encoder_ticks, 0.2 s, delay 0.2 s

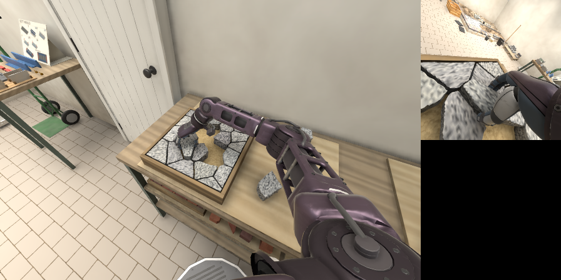R joints 61 37 -64 76 91 -64 -44, 555 -108 89, -2 0 -100, 30 95 0, 51, tips 12 8 105, 20 70 105, 5 74 105, -9 35 47, -18 35 42. Torso joints 735. Base. Head -22 48. Camera 126 -32 594, 62 -25 -74, -38 -93 0
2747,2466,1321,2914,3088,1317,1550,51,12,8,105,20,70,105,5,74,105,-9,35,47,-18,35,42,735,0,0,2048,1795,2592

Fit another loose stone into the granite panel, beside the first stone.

2743,2465,1323,2911,3089,1317,1544,37,14,30,102,19,60,104,5,61,103,-9,36,47,-18,35,43,735,0,0,2048,1795,2592
